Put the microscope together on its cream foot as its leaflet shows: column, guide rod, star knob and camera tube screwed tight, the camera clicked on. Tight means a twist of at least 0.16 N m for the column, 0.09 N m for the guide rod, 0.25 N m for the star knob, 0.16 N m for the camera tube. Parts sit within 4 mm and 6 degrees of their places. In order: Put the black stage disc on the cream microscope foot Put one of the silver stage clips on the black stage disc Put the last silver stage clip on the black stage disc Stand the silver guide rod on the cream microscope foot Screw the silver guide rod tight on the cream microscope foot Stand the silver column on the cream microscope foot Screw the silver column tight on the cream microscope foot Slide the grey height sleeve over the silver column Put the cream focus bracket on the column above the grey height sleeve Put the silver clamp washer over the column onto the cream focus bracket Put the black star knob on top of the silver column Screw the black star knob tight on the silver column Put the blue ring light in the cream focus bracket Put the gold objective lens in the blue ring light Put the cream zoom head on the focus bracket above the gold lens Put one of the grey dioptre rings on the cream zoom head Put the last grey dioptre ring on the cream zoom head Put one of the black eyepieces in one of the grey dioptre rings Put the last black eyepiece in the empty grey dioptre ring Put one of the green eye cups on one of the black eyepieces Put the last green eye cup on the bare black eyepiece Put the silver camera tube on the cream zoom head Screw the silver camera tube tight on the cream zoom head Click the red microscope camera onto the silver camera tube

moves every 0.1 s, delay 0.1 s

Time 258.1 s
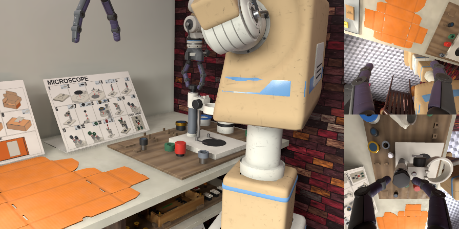C514 R521552588500600500566500425049t500467646i500532647e568462606 L457503457500600500545500589126t500575646i500426647e492435413

Rt500505500i500495500
Rt500504500i500495500
Rt500504500i500495500
Rt500501500i500499500
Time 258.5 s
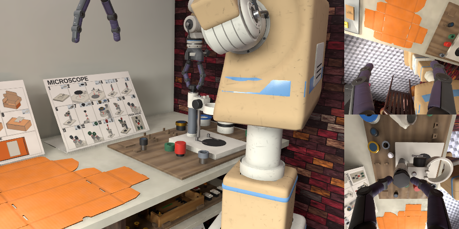C514 R521552588500600500566500425038t500472646i500527647e568462606 L457503457500600500545500589126t500575646i500426647e492435413

Rt500509498i500486496
Rt500518494i500474490
R501499499500502500500t500524490i500466484
R501499499500513500500i500467485
R501499499500525500500t500524491i500466485
R501498499500532500500
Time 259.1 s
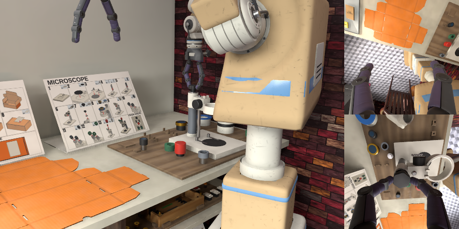C514 R521552588500600500557500418034t500474645i500525646e568462606 L457503457500600500545500589126t500575646i500426647e492435413

R501498499500534501500
R501499499500535501500
R501499499500534500500e498501499
R501498499500534500500
